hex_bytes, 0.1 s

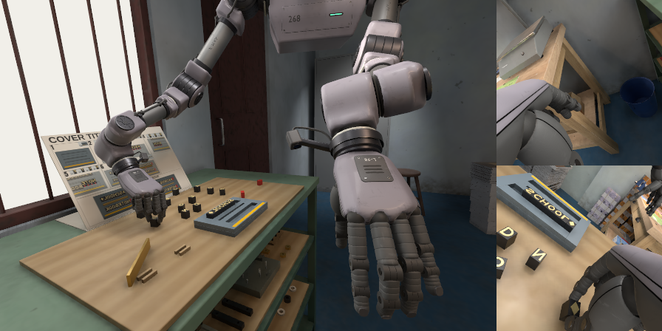R -265 253 583, -1 100 0, 87 1 -49, 6, tips 14 31 124, 22 60 125, 5 44 71, -11 40 62, -27 38 56. L 120 187 256, 0 100 0, 12 0 99, 96, tips 15 12 123, 26 -105 124, 5 -106 125, -16 -106 122, -40 -102 103. Base. Camera 292, -1 21 98, 100 5 0

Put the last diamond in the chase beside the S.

806808775800800800FFF8008008008008008008008008007FF8007EC800800800800800800800800800000800800800800800800800800800800800800800800800800800800
